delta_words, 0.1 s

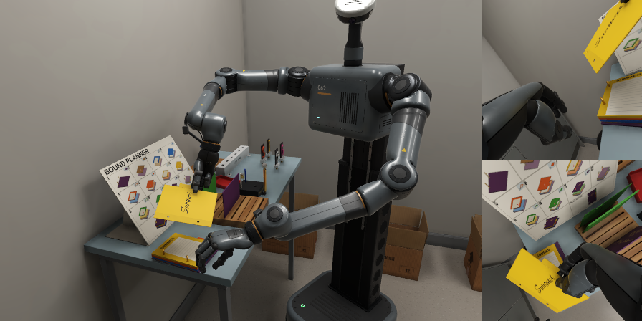R -167 439 916, -18 56 -81, -19 79 59, 0, tips 16 43 122, 24 55 124, 6 54 124, -13 42 57. L -113 560 710, -50 86 -4, 83 50 27, 26, tips 17 -26 124, 25 -68 125, 6 -68 125, -14 -68 121. Base. Camera 639, -2 35 94, 100 5 0

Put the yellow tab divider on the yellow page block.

R left 2 down 28 near 6 tipnear 7 cw 6 tipright 3t507534479i498479490m500480488r500499500 L right 0 close 1t500500500i500500500m500500500r500500500
